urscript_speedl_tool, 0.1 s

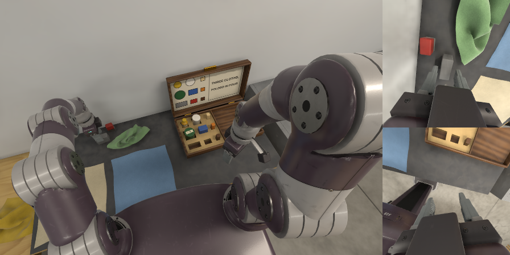R 146 580 267, 0 100 1, 72 -1 70, 61. L -454 777 451, 0 100 0, 40 0 -92, 42. Base. Head -14 57. Camera 836, 0 84 54, 100 0 0

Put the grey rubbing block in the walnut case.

speedl(in_tool([0.000, 0.000, 0.000, 0.00, 0.00, 0.00]), a=5) # right
rq_move(89) # right
speedl(in_tool([-0.005, -0.004, 0.059, 0.00, 0.00, 0.00]), a=5) # left
rq_move(141) # left
set_base([0.000, 0.000, 0.00])
set_head([0.00, 0.00])
